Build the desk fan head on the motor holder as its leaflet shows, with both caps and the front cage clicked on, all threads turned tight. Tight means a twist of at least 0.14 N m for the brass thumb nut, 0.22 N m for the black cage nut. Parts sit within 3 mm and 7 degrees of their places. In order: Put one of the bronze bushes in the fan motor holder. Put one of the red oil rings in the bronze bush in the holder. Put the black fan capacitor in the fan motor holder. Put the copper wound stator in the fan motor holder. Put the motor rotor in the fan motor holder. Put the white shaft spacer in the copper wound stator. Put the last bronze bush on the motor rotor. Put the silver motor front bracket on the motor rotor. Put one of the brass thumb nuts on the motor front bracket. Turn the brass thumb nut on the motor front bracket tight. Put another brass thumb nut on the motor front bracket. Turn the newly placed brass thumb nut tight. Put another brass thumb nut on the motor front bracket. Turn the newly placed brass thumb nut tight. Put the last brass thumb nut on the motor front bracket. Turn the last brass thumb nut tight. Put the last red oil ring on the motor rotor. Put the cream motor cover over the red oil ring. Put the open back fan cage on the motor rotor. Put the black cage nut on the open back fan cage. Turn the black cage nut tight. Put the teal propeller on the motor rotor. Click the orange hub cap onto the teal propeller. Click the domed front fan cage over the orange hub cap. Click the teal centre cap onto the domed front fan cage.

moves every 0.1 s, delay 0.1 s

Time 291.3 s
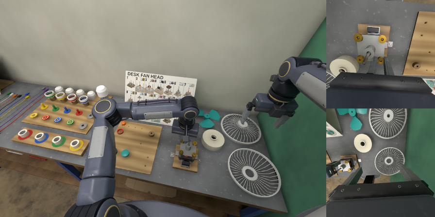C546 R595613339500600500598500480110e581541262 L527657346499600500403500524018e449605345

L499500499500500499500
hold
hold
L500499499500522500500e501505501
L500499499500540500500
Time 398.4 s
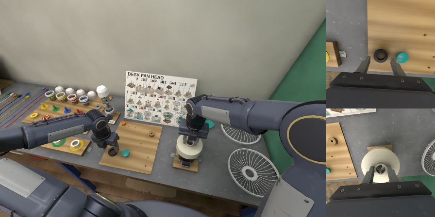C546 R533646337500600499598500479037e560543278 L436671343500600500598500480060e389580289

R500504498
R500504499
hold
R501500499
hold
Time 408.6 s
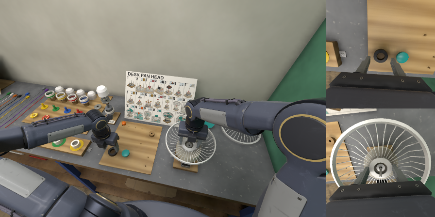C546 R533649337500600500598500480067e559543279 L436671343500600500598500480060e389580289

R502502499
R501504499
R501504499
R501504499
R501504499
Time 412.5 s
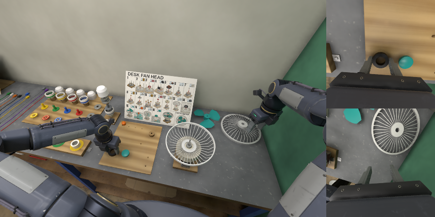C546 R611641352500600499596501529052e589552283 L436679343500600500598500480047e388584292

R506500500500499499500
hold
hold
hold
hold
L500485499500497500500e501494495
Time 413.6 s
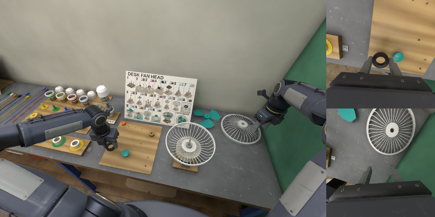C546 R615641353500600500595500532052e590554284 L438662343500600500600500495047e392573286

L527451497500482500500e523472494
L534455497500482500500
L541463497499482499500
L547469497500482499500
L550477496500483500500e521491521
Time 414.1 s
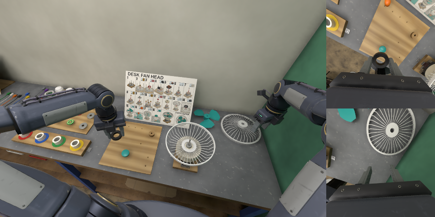C546 R615641353500600500595500532052e590554285 L453637342500600500596500528047e405558284

L553483495500483500500e518498529
L555490495500482499500e520502535
L556495496500482499500e524503538
L556498496500482499500e528505539
L555499495501482499500e532506537
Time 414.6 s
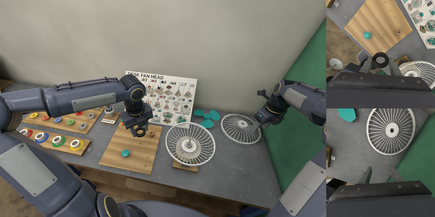C546 R615641353500600500595500532052e590554284 L481630340500600500582501557047e417556299

L557500495501482499500e537507536
L556501495500482500500e542507533
L556502496500482500500e545507530
L554503496501483499500e545507524
L553506495501483499500e546509520
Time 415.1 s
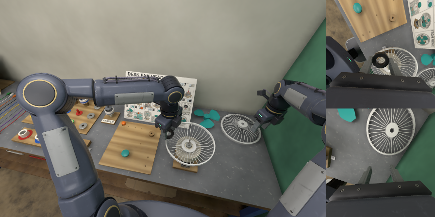C546 R615641353500600500595500532052e590554284 L511630338499600499559501581047e437559317

L549510495501484499500e545510517
L534517497500488499500
L518523498500493499500
L505528499500497499500
L500527500
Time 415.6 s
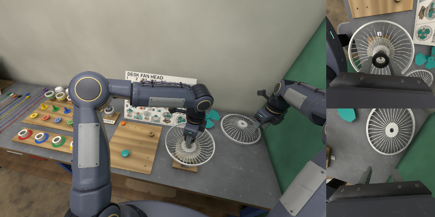C546 R615641353500600500595500532052e590554284 L532638337499600500538501593047e456564326

L499520500
L499512499
L499505499
hold
hold
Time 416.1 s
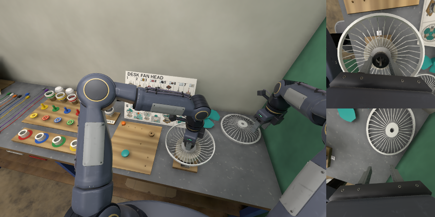C546 R615641353500600500595500532052e590554284 L532648337500600500537500593047e458567328

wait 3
L498500499
Le499503502
hold
L499499499
hold
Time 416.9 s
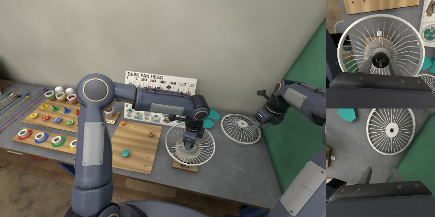C546 R615641353500600500595500532052e590554284 L532648337500600500537500593047e457567328

hold
L499501499
L499504499
L500505499
L500504499
hold
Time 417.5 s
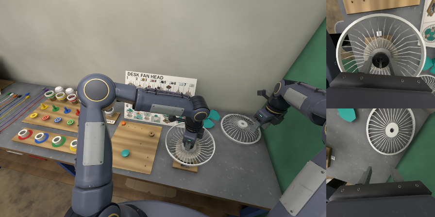C546 R615641353500600500595500532052e590554284 L532649337500600500537500593047e457567328

L499500499
hold
hold
L499500499500523500500e498508506
L499500499500546500500
L499500499500555500500e496516512
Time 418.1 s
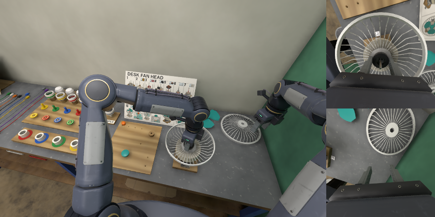C546 R615641353500600500595500532052e590554284 L532649337500600500557500582047e457569329

L499500499500556500500
L499500499500556500500e496517511
L499500499500556500500
L499500499500557500500e497518510
L500500499500556500500
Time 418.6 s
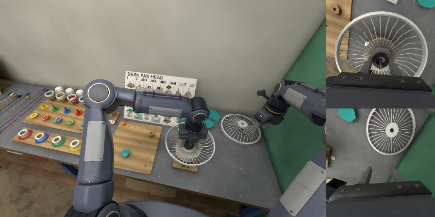C546 R615642353500600500595500532052e590554284 L532650337500600500600500493047e455577335

L500500499500558500500e498517509
L500500499500558500500
L500500499500557500500e499517508
L500500499500557500500
L500500499500556500500e500516507
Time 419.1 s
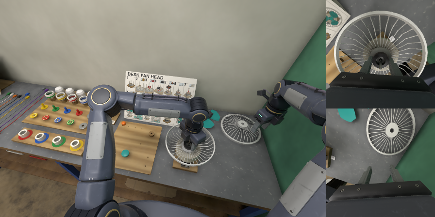C546 R615641353500600500595500532052e590554284 L532650337500600500544500410047e454585339

L500500499500557500500
L500500499500556500500e501516506
L500500499500557500500
L500500499500557500500e501515505
L500500499500556500500
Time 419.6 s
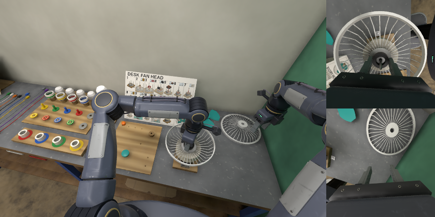C546 R615642353500600500595500532052e590554284 L532650337500600500445500417047e454592342

L500500499500557500500e502514504
L499500499500558500500
L499500499500558500500e502514504
L499500499500557500500
L499500499500556500500e503512503
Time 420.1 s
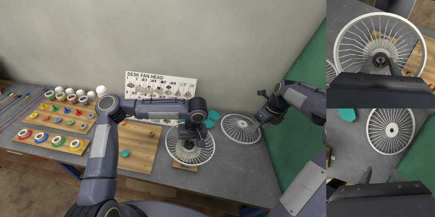C546 R615641353500600500595500532052e590554284 L532650337500600500400500507047e454599344

L499500499500556500500e502502500
L499500499500558500500
L499500499501553500510
L499500499500533500507
L499500499500513500500
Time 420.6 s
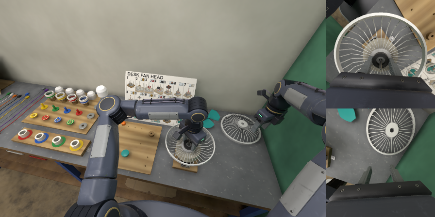C546 R615641353500600500595500532052e590554284 L532650337500600500450500587048e455601344

hold
L499499499501496500500
L499499499501477500500
L500499499500456500500e500492498
L500499499500446500500
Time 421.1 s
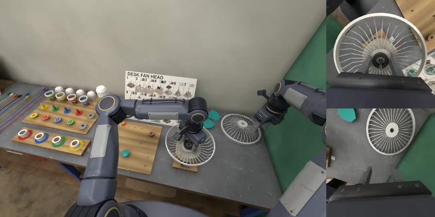C546 R615641353500600500595500532052e590554284 L532650337500600500435500576054e454599344

L499499499500443500500e499491498
L499499499500443500500
L499500499500443500500e499490497
L499499500500443500500
L499499499500443500500e499489496
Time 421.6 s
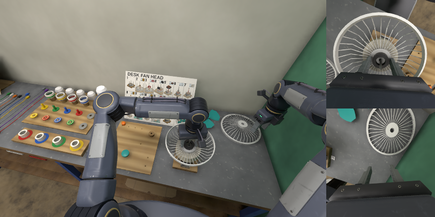C546 R615642353500600500595500532052e590554284 L532650337500600500401500483054e454594342

L499499499500443500500
L500499499500443500500e500489496
L499499499500443500500
L499499499500443500500e500488495
L499499499501443500500
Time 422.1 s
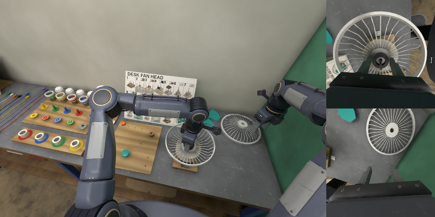C546 R615641353500600500595500532052e590554284 L532650337500600500465500406054e454587340

L499499499500444500500
L499499499500443499500e501486493
L499499500500443499500
L500499499500443500500e503487493
L500499499500444500500
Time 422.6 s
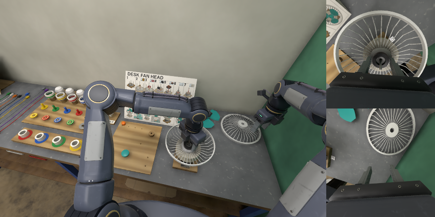C546 R615641353500600500595500532052e590554284 L532650337500600500564500423054e454579336

L499500499500444500500e503487492
L499499499500443500500
L499499499500444500500e504487491
L499499499500444500500
L499500499500444500500e504487491
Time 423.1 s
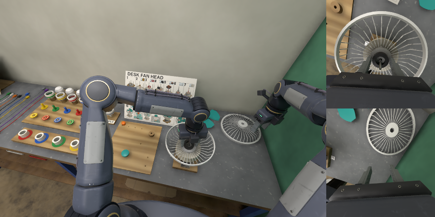C546 R615641353500600500595500532052e590554284 L532650337500600500599500516054e457571331

L499499500500443499500
L499499499500443499500e505487490
L499499499500447500500
L499499499500467500500
L499499500501488500500
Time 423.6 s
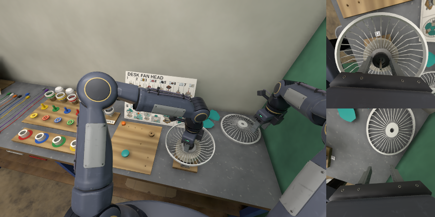C546 R615642353500600500595500532052e590554284 L532650337500600500541500591054e460564325

hold
L499500499500500500460
L499499499500500500460
L500499499500500500460
L500499499500500500460
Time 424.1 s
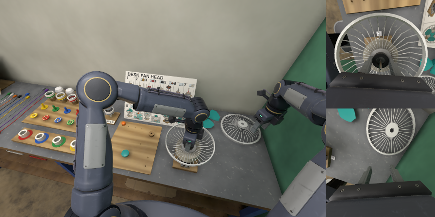C546 R615642353500600500595500532052e590554284 L532650337500600500537500593047e460563324

L500499499500500500490
L499499499500500500490
L499499499500500500490
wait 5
L500499499500523500500e496509507
L500499499500547500500
L500499499500556500500
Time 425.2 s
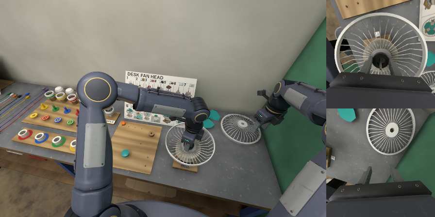C546 R615641353500600500595500532052e590554284 L532650337500600500556500583046e460564325

L499499499500558500500e494516513
L499499499500556500500
L499499499500557500500
L499499499500557500500e496517512
L499499499500557500500
